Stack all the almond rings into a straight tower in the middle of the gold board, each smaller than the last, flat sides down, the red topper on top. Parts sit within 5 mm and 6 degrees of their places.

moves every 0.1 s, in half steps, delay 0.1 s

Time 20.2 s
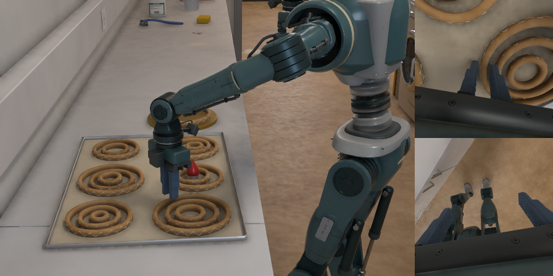C522 R565621740499600500557500582110e619577792 L474668575499600500560501420020e536579550

hold
L500502500500500498500
L502502500
L502504500
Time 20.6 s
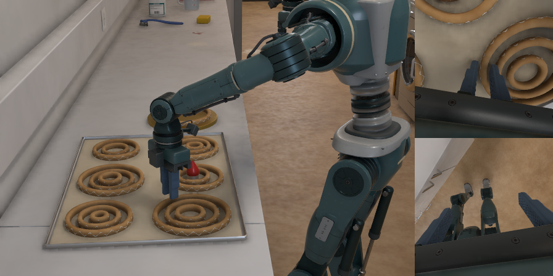C522 R565621740499600500557500582110e619577792 L474669575500600500560500420020e536579550

L504506500
L502508500
L500510500
L500510500
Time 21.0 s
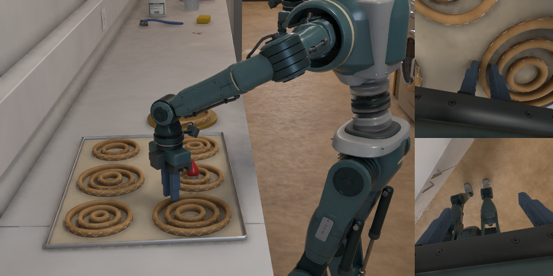C522 R565621740499600500557500582110e619577792 L474670575500600500560500420020e535579550

L500510500
L500510500
L500512500
L500510500
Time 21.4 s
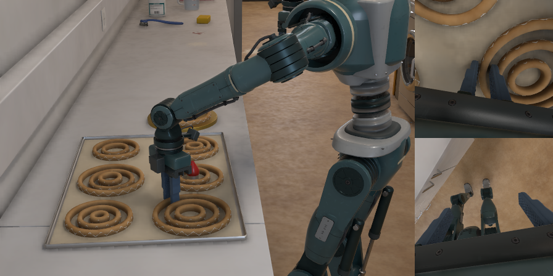C522 R565621740499600500557500582110e619577792 L474673575500600500560500420020e534579550

hold
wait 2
L500500500500500500489
hold
hold
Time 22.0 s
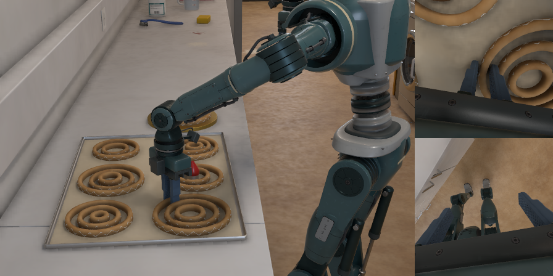C522 R565621740499600500557500582110e619577792 L474673575500600500560500420015e534579551

hold
L500488500
L500468500500500500497
L500446508500494500500
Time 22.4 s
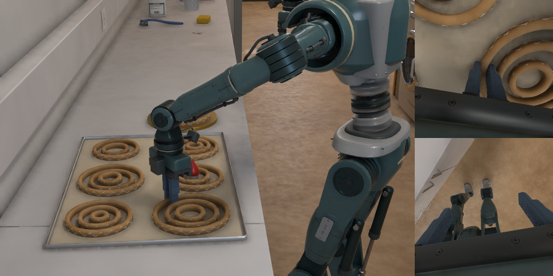C522 R565621740499600500557500582110e619577792 L474672575500600500560500420011e535579550

L499434524500482500500
L495434548498470500500
L492444576498464500500
L492460594500464500500
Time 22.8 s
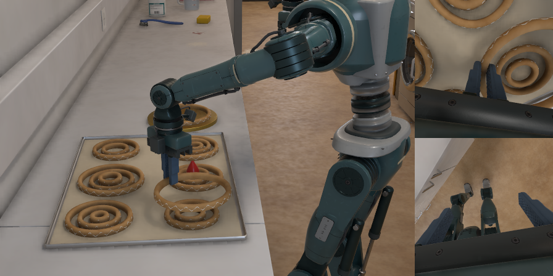C522 R566621740499600500557500582110e619577792 L474658582500600500572500430011e536578550

L491472602500462500500
L489480604500460500500
L489488604500462500500
L491492606500462500500
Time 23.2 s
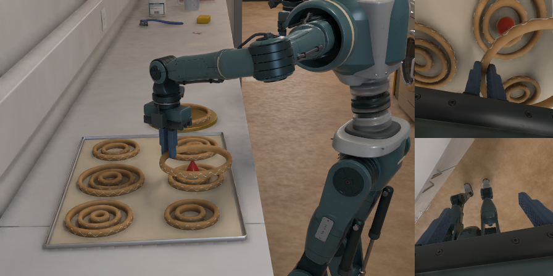C522 R565621740499600500557500582110e619577792 L472652604500600500588500453011e524582555

L491496606500462500500
L489498606502462500500
L489500608502462500500
L489504608500460500500
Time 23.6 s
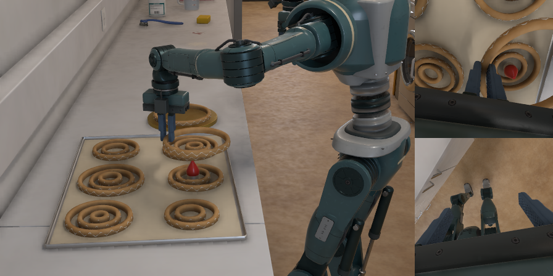C522 R565621740499600500557500582110e619577792 L470652627500600500598500479011e509588567

L489506606500462502500e436518574
L491506606500462500500
L491506604500462500500
L491510606502460500500
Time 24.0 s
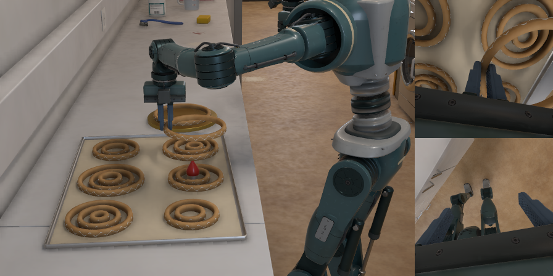C522 R565621740499600500557500582110e619577792 L468653650500600500600500508011e497592584

L489512604502462500500
L491512606500462500500
L491514604500462500500
L491514606502462502500
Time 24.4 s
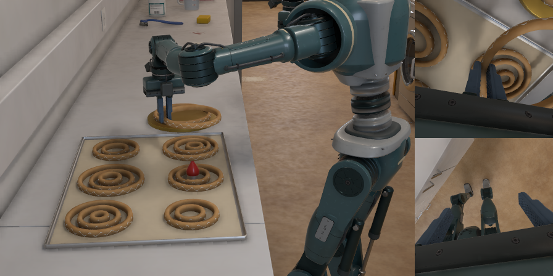C522 R565621740499600500557500582110e619577792 L466656672500600499593500536011e489596604

L491516606502462502500
L491520606500462500500
L491522604500462500500
L492524592502466500500
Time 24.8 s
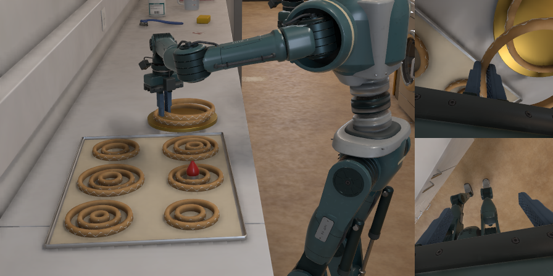C522 R565621740499600500557500582110e619577792 L464660695500600499579500561011e488600627

L492524568502474500500
L495520542502482500500
L498510516
hold
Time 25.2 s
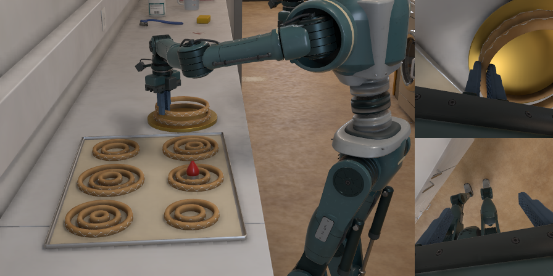C522 R565621740499600500557500582110e619577792 L463664708500600500567500574011e490602639

L500500500
hold
hold
L500504500
